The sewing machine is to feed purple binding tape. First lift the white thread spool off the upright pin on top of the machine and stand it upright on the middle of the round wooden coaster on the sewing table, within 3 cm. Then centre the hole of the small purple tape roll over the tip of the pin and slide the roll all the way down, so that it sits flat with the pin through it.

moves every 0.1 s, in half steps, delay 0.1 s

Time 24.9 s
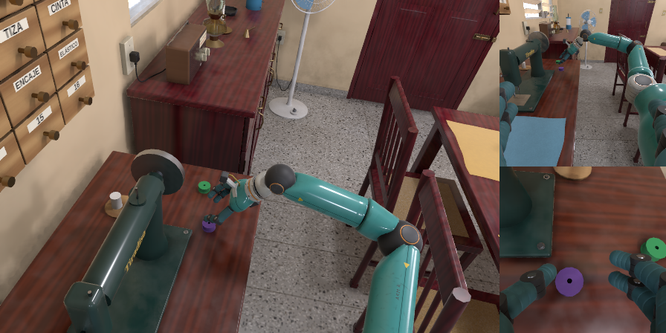C540 R495683421434572522515484598052t500465645i512534647m488533646e602654382 L505633234514515598599502485126t500575645i512426647m488426647e494692147

R498538481
R499538488
R499536493
R501530498
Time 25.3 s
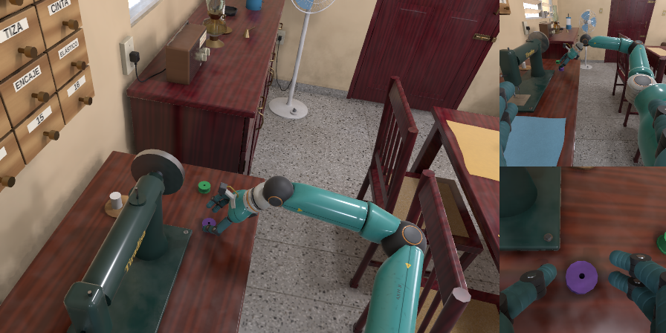C540 R495691418434572522515484598052t500465645i512534647m488533646e604654381 L505633234514515598599502485126t500575645i512426647m488426647e494692147

R500518500
R500506500
hold
hold
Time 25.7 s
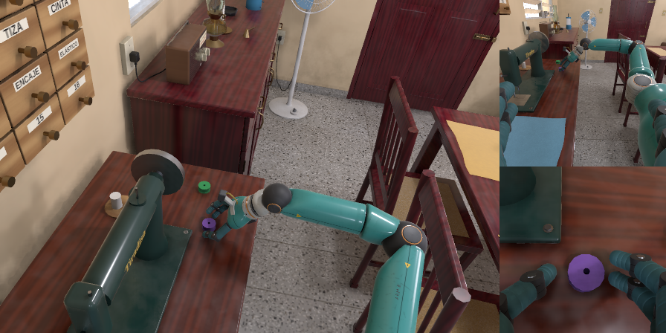C540 R495695417434572522515484598052t500465645i512534647m488533646e604654381 L505633234514515598599502485126t500575645i512426647m488426647e494692147

Rt500509500m500494500
Rt500504502m500496501
Rt500504502
Rt500505502m500496501
Rt500507501m500496501
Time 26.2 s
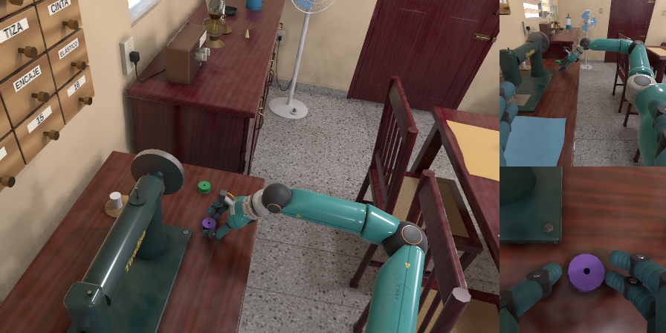C540 R495695417434572522515484598045t500470647i512534647m488530647e604654381 L505633234514515598599502485126t500575645i512426647m488426647e494692147

Rt500508500m500496501
Rt500509499m500496501
Rt500510499m500496501
Rt500510498m500496501
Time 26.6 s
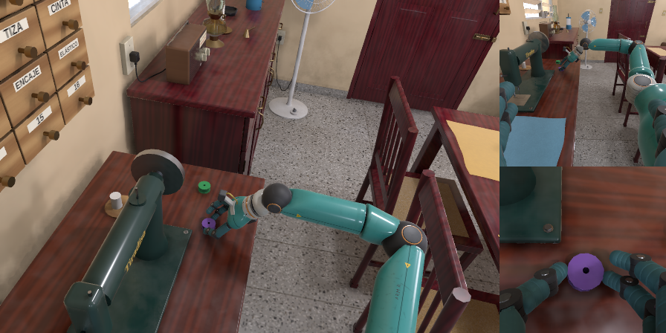C540 R495695417434572522515484598036t500477648i512534647m488527648e604654381 L505633234514515598599502485126t500575645i512426647m488426647e494692147

Rt500511498
Rt500512497
Rt500513496
R500498500t500513495
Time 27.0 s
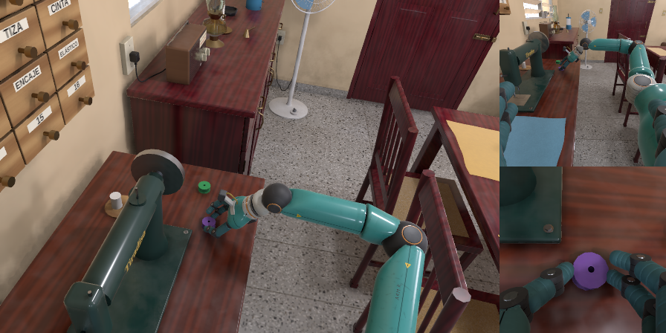C540 R495695417434572522515484598032t500484647i512534647m488531650e604654381 L505633234514515598599502485126t500575645i512426647m488426647e494692147

R500476500500498500500t500514494
R501448498500496500500e496506503
R499422493500494500500e491506504
R497404489500494500500e486502506
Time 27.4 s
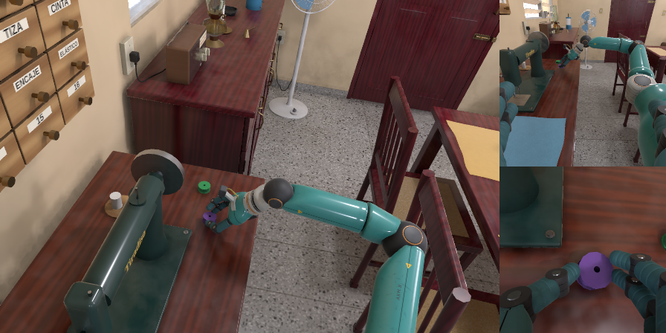C540 R495690417434572521513484598029t500490645i512534647m488536651e604654381 L505633234514515598599502485126t500575645i512426647m488426647e494692147

R495398484500492500500
R495394479502492501500
R493398478502492501500
R493398478500492500500
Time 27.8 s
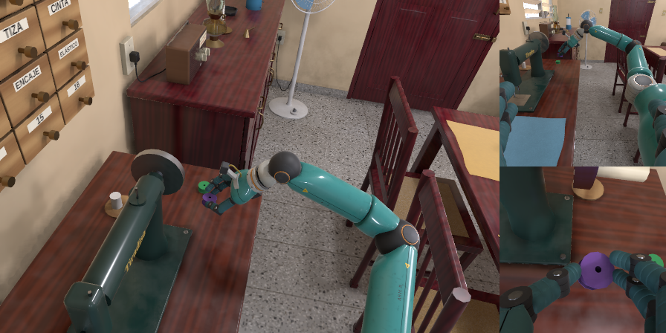C540 R494668414433572518508483598028t500490645i512534647m488537651e600653382 L505633234514515598599502485126t500575645i512426647m488426647e494692147

R490398477500492500500e431498516
R482400475501492498500
R468406470500492500500
R452418466500492500500
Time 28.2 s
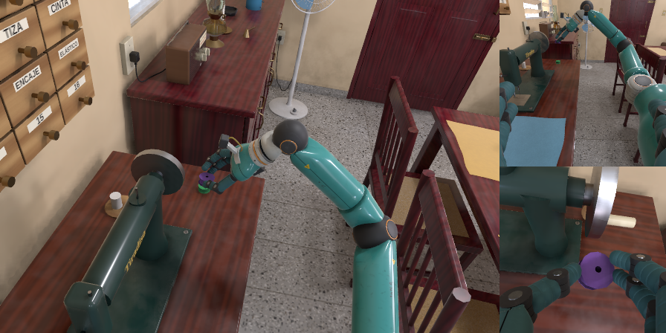C540 R491645409432572514502482598028t500490645i512534647m488537651e585653385 L506633234514515598599502485126t500575645i512426647m488426647e494692147

R436434463500494500500e348500489
R421450457501494498500e371484472
R410464451503494499500e395476464
R404482451504492500500
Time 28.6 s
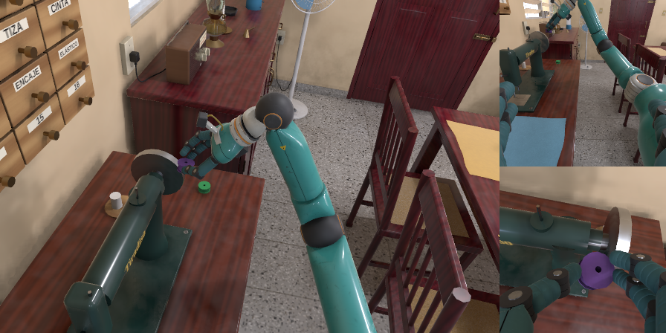C540 R479630401431572510496483598028t500490645i512534647m488537651e555652383 L505633234514515598599502485126t500575645i512426647m488426647e494692147

R405498458502492501500
R413504464502494501500
R428506470502496501500
R451506477502498501500
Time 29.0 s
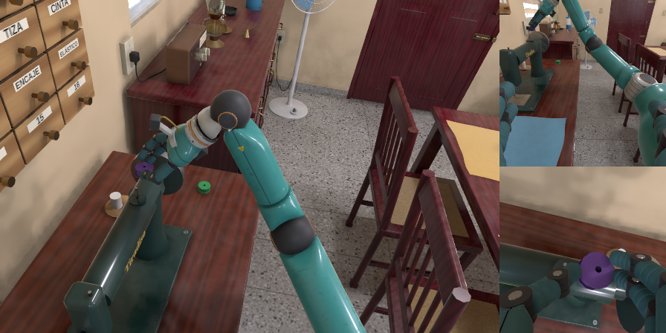C540 R459628391431572507490482598028t500490645i512534647m488537651e539648375 L505633234514515598599501485126t500575645i512426647m488426647e494692147

R474504489
hold
hold
hold
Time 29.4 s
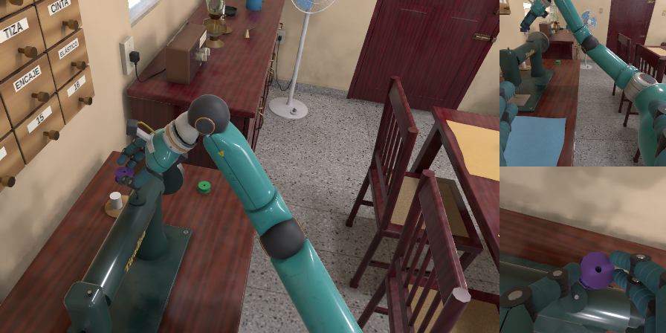C540 R452629388431572507490481598028t500490645i512534647m488537651e534647372 L505633234514515598599502485126t500575645i512426647m488426647e494692147

R514500491509500500500
R527498482519500498500
R530498482520500497500
R523502482515500497500
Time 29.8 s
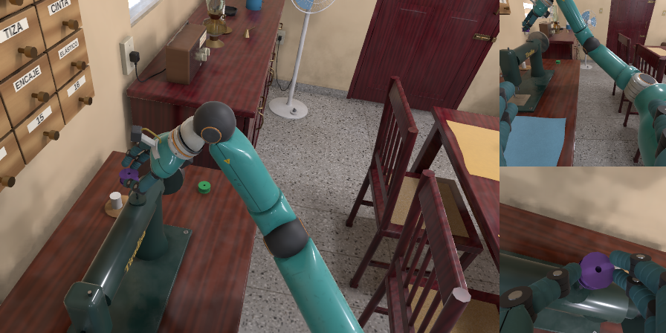C540 R456628385431571513489472595028t500490645i512534647m488537651e537649374 L505633234514515598599502485126t500575645i512426647m488426647e494692147

R514508489508498497500
R509510496
hold
hold
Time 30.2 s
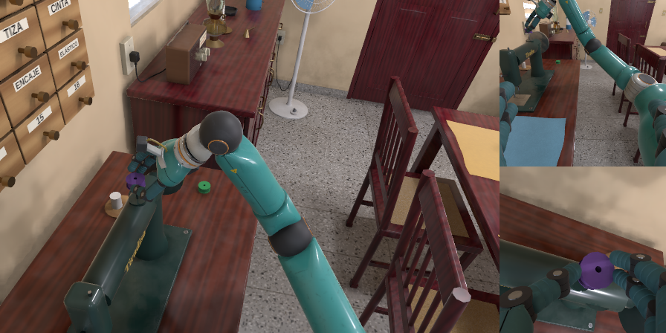C540 R458630384432571517488467594028t500490645i512534647m488537651e539650377 L505633234514515598599502485126t500575645i512426647m488426647e494692147

hold
R499502497
R499506497
R500512500
R500514500
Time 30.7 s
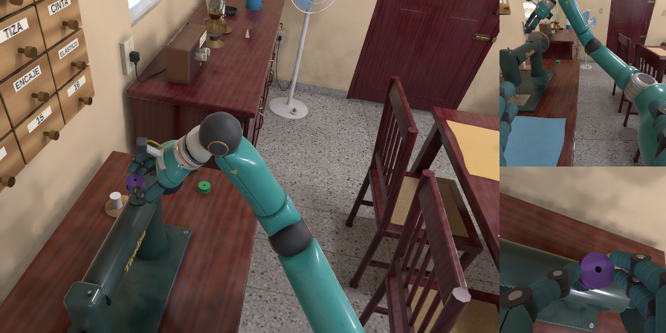C540 R458631383432572516488468594028t500490645i512534647m488537651e540651377 L505633234514515598599502485126t500575645i512426647m488426647e494692147

R500510500
hold
hold
R500514500
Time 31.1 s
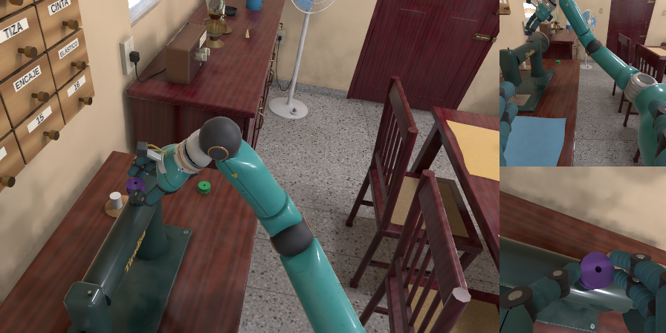C540 R458633383432572516488468594028t500490645i512534647m488537651e541652378 L505633234514515598599502485126t500575645i512426647m488426647e494692147

R500528500
R499534502 L500500500
R500530500
R500518500
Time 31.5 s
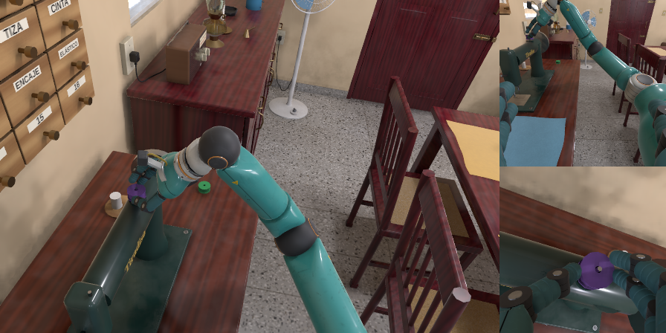C540 R458638383432572516488468594028t500490645i512534647m488537651e544655380 L505633234514515598599502485126t500575645i512426647m488426647e494692147

R500506500
hold
hold
R500500500500502500500t500500501m500493500
Rt500499500m500499500
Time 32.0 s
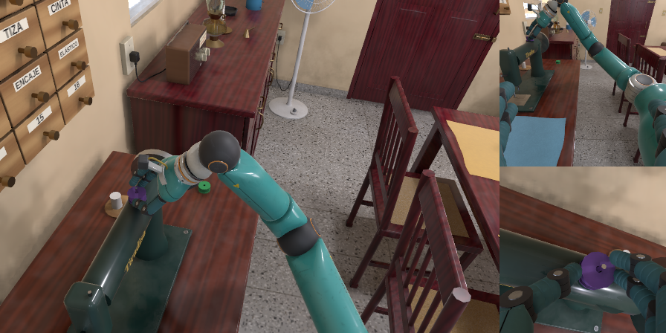C540 R458640383432571516488468594028t500491645i512534647m488538651e545656381 L505633233514515598599502485126t500575645i512426647m488426647e494692147

Rt500499500i500502500m500501500
R498498499t500498499i500503500m500503499
R498496499t500496500i500505500m500504499
R500490500t500487500i500508500m500503498
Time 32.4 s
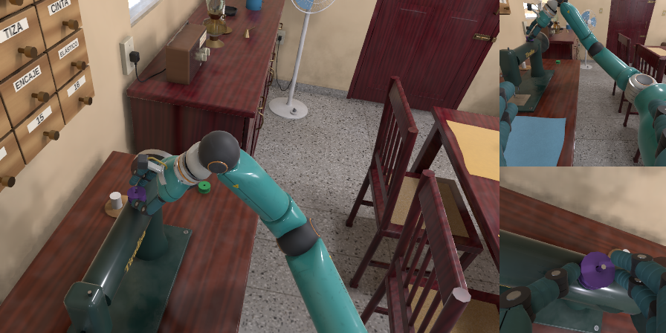C540 R458639383432572517489468594032t500489645i512536647m488540651e545656381 L505633234514515598599502485126t500575645i512426647m488426647e494692147

R506474501t500475500i500515500m500505497
R512460499t500469500i500522500m500510497
R528452499497500501500t500471500i500522500m500512497
R547454497492504503500i500513499m500507498
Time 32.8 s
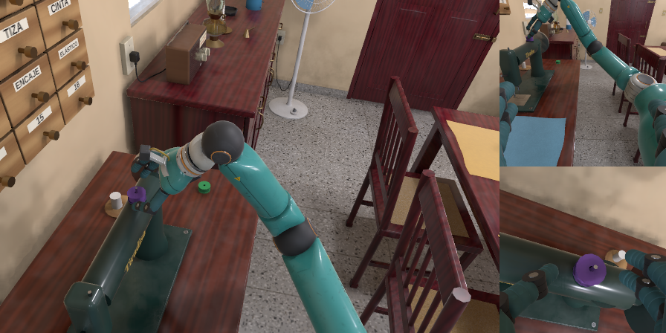C540 R460633383432571516489468594071t500462645i512554647m488547648e542653379 L505633234514515598599502485126t500575645i512426647m488426647e494692147

R560466497484508505500i500503499m500502499e537486510
R564482497476512508500i500497500
R566490498472512510500i500495500m500499500
R564492497473512509500i500494500
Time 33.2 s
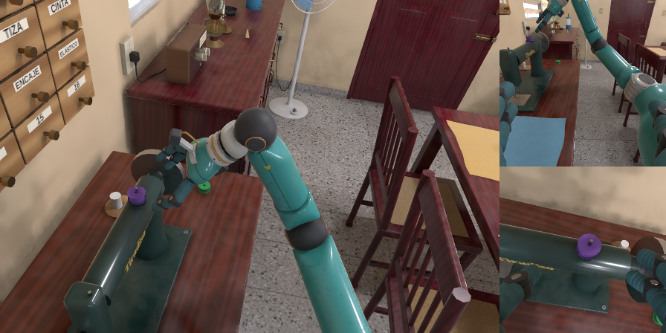C540 R473627382430570511497481598090t500449645i512560646m488551647e549651381 L505633233514515598599502485126t500575645i512426647m488426647e494692147

R564492497473512509500i500493500
R555492497476510508500i500493500
R532494499487506504500
hold
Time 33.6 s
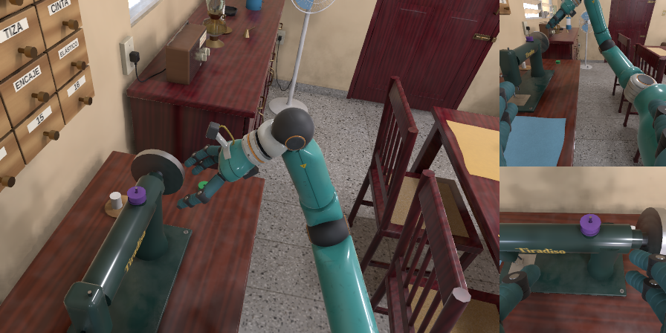C540 R485625382426567505506499600086t500449645i512552646m488551647e561652385 L506633234514515598599502485126t500575645i512426647m488426647e494692147

hold
hold
hold
hold
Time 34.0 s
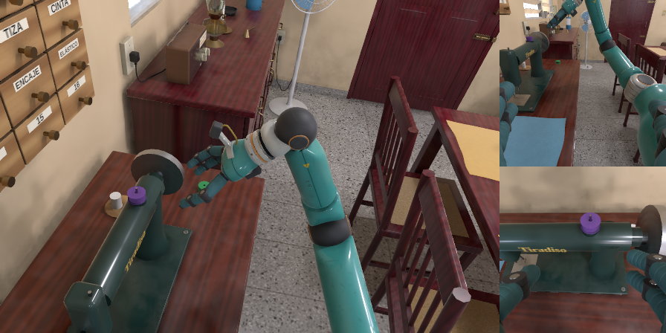C540 R486625381426567505506500600085t500449645i512551646m488551647e562652385 L505633234514515598599502485126t500575645i512426647m488426647e494692147

hold
hold
hold
hold
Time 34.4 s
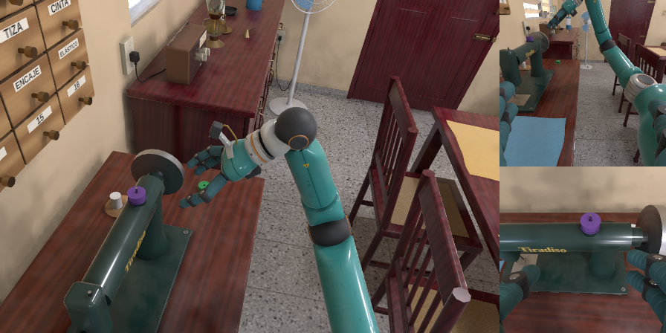C540 R486625381426567505506500600085t500449645i512551646m488551647e562652385 L505633234514515598599502485126t500575645i512426647m488426647e494692147

hold
hold
hold
hold
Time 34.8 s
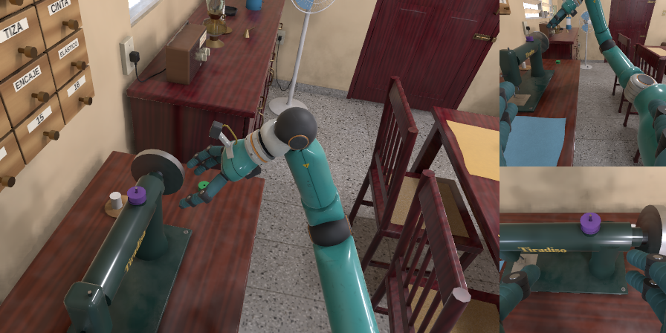C540 R486625381426567505506500600085t500449645i512551646m488551647e562652385 L505633234514515598599502485126t500575645i512426647m488426647e494692147

done
